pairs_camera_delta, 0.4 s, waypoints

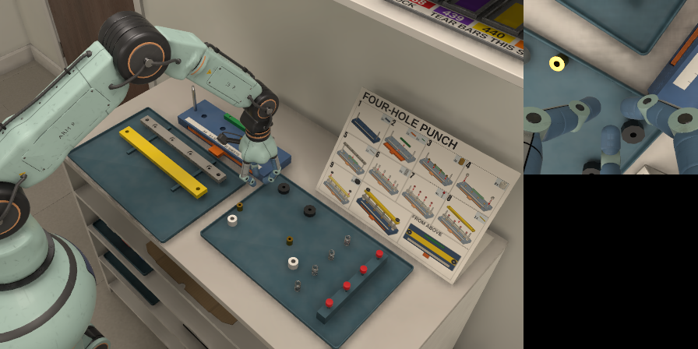R -9 8 1441, 0 69 72, 69 -52 50, 21, tips 0 -19 147, 16 9 146, -16 9 147. Base. Camera 1125, 0 -69 -73

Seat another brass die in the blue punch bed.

position x=+71 y=+109 z=-95 rotation rx=+0.1 ry=+0.3 rz=-0.3 grip=-1 index index_x=+0 index_y=+0 index_z=+0 middle middle_x=+1 middle_y=+0 middle_z=-1
